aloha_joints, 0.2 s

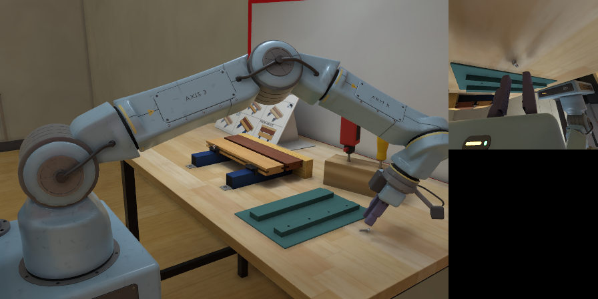R joints 8 67 -35 61 -107 -108 36, 613 -205 39, -31 32 -89, -72 -70 0, 21. Torso joints 517. Base. Camera -52 -665 431, 52 80 -31, 84 -55 0
[0.147, 1.175, -0.615, 1.064, -1.873, -1.878, 0.635, 0.29, 0.517, 0.000, 0.000, 0.000]

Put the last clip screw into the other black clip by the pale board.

[0.145, 1.191, -0.617, 1.066, -1.872, -1.856, 0.617, 0.29, 0.517, 0.000, 0.000, 0.000]
